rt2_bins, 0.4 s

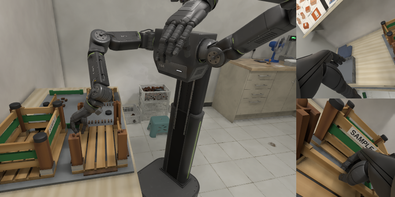R 586 -96 105, 3 3 -100, 84 -54 1, 4, tips 12 31 105, 20 47 105, 5 48 105, -8 36 47, -18 35 43. L 491 289 499, 0 0 -100, -100 0 0, 81, tips 13 10 103, 18 -89 104, 3 -90 105, -11 -90 102, -24 -88 86. Base. Camera 813 531 570, -64 -64 -42, -72 69 7

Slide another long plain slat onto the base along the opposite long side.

0 128 128 121 128 128 128 237 126 116 132 129 135 130 129 134 130 128 128 128 128 128 128 128 128 128 128 128 128 0 128 128 128 128 128 128 128 128 128 128 128 128 128 128 128 128 128 128
